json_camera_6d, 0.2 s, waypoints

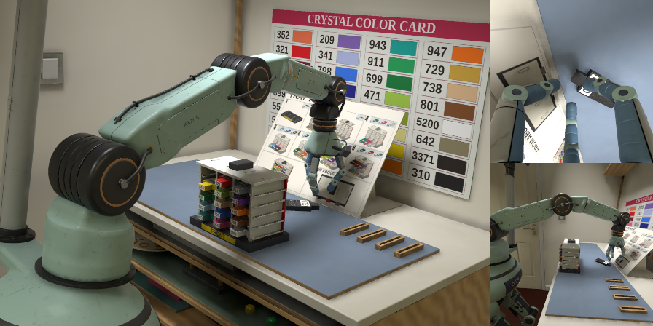R 195 60 1571, -4 96 27, -100 -4 -2, 37, tips 0 -26 146, 23 13 147, -23 13 146. Base. Camera 527, 5 -96 -26
{"arm": {"position": [0.195, 0.060, 1.571], "rotation": [0.009, 0.267, -0.964, -0.999, -0.037, -0.019], "gripper": 0.037, "thumb": [0.000, -0.026, 0.146], "index": [0.023, 0.013, 0.147], "middle": [-0.023, 0.013, 0.146]}, "base": [0.000, 0.000, 0.000]}

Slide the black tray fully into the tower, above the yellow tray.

{"arm": {"position": [0.194, 0.060, 1.572], "rotation": [0.009, 0.266, -0.964, -0.999, -0.037, -0.019], "gripper": 0.037, "thumb": [0.000, -0.026, 0.146], "index": [0.023, 0.014, 0.147], "middle": [-0.023, 0.013, 0.146]}, "base": [0.000, -0.007, 0.000]}
